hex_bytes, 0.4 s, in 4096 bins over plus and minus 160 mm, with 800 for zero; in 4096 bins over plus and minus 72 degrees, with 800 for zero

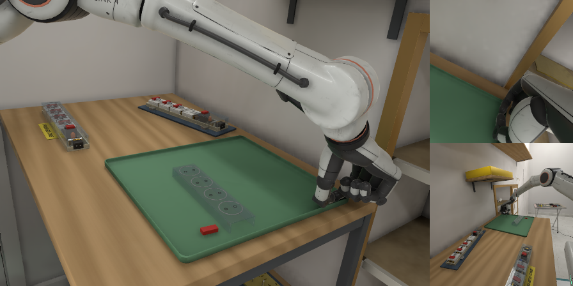R 257 360 604, -9 98 15, 86 0 52, 0, tips 24 55 155, 26 78 157, 9 61 105, -14 57 94, -30 56 85. Camera 365, 3 38 92, 100 -8 0

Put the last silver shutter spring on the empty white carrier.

800800800800800800FF77FE8107E57FD7F67E88077F67BD8017FD7CC8088057CD
